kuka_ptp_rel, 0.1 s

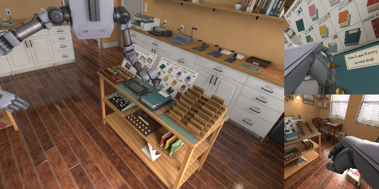R joints 5 65 81 117 -77 -41, 420 -479 307, -19 49 -85, 81 57 15, 14, tips 15 32 125, 22 62 125, 5 61 126, -11 40 66, -27 37 60. L joints -16 18 95 -13 -100 124, 242 480 74, 0 0 -100, 53 -85 0, 9, tips 16 -29 109, 22 -60 110, 5 -45 62, -12 -43 55, -28 -40 51. Torso joints 628. Base. Camera 1257 -332 867, -69 45 -56, 50 86 8

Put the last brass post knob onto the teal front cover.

R: GRIP(13.9)
L: PTP_REL {A1 0.06, A2 0.04, A3 -0.07, A4 0.04, A5 0.01, A6 -0.01}
L: GRIP(0.0)
